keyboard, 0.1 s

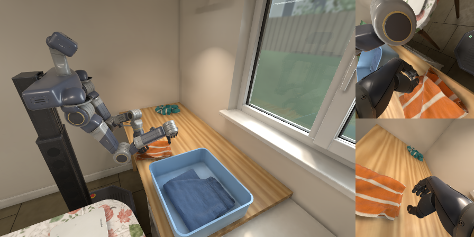R -53 623 896, 0 98 20, 1 -20 98, 38, tips 15 20 124, 21 73 126, 4 73 125, -12 74 122, -27 75 109. L -232 672 846, 18 95 25, -9 -24 97, 0, tips 17 -45 121, 21 -57 125, 5 -56 125, -13 -51 121, -27 -52 109. Base. Camera 1542, 0 46 89, 100 0 0

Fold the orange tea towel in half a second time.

R> d1 s4 e1 L> a1 f3 s1 e2 l1
